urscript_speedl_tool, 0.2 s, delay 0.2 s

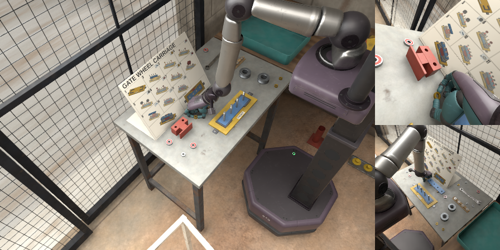R -23 1088 828, 0 100 0, -98 0 18, 6, tips 17 31 106, 18 61 107, 7 43 75, -10 40 66, -22 39 59. Base. Camera 1883, -5 81 59, 100 6 0

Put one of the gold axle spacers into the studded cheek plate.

speedl(in_tool([0.000, -0.001, -0.049, 0.00, 0.00, 0.00]), a=5)
rq_move(255)
set_thumb([0.005, 0.019, -0.006])
set_index([0.005, -0.010, -0.005])
set_middle([0.000, 0.000, -0.005])
set_ring([0.002, 0.000, -0.013])
set_little([0.004, 0.000, -0.014])
set_base([0.000, 0.000, 0.00])
